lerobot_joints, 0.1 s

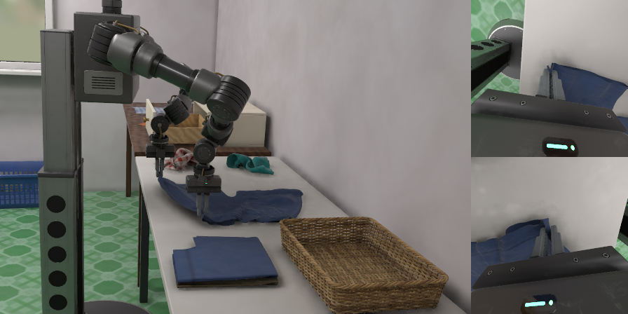R joints 73 22 -124 109 -56 -27 77, 364 -180 47, 0 0 -100, -99 -10 0, 9. L joints 60 33 -124 130 -64 -52 102, 215 241 51, 1 0 -100, 99 14 1, 3. Torso joints 852. Base. Camera 246 -1867 666, 12 96 -24, 99 -11 6
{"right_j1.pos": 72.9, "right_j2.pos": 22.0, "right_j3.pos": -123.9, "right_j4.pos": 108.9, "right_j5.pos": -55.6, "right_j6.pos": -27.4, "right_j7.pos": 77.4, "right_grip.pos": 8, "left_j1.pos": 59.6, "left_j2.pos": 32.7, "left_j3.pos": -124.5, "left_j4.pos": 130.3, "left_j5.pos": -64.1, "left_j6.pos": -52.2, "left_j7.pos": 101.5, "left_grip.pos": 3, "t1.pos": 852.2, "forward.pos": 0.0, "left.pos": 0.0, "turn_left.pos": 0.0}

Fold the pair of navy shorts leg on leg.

{"right_j1.pos": 72.3, "right_j2.pos": 22.0, "right_j3.pos": -124.2, "right_j4.pos": 108.5, "right_j5.pos": -55.1, "right_j6.pos": -27.9, "right_j7.pos": 76.9, "right_grip.pos": 5, "left_j1.pos": 58.1, "left_j2.pos": 33.2, "left_j3.pos": -124.1, "left_j4.pos": 128.8, "left_j5.pos": -62.7, "left_j6.pos": -51.8, "left_j7.pos": 99.1, "left_grip.pos": 3, "t1.pos": 851.1, "forward.pos": 0.0, "left.pos": 0.0, "turn_left.pos": 0.0}
